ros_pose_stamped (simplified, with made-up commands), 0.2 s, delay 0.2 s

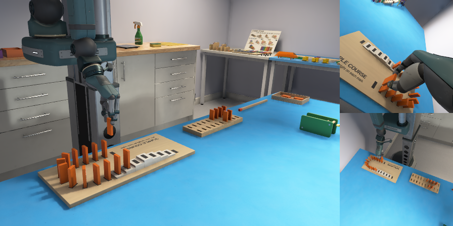R 63 410 129, 3 2 -100, 0 100 2, 8, tips 15 30 124, 15 63 125, 6 44 69. Base. Camera 508 1151 433, -65 -69 -31, -73 68 2
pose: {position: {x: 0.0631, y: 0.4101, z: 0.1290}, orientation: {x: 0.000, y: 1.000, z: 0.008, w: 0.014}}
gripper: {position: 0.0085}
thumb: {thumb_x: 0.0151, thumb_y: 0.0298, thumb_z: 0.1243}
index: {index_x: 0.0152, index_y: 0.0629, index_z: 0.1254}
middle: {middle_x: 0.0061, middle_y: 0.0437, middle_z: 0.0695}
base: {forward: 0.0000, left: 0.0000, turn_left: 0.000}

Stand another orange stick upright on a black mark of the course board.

pose: {position: {x: 0.0617, y: 0.4105, z: 0.1245}, orientation: {x: 0.001, y: 1.000, z: 0.010, w: 0.015}}
gripper: {position: 0.0000}
thumb: {thumb_x: 0.0152, thumb_y: 0.0350, thumb_z: 0.1232}
index: {index_x: 0.0155, index_y: 0.0580, index_z: 0.1242}
middle: {middle_x: 0.0060, middle_y: 0.0435, middle_z: 0.0699}
base: {forward: -0.0005, left: 0.0000, turn_left: 0.000}
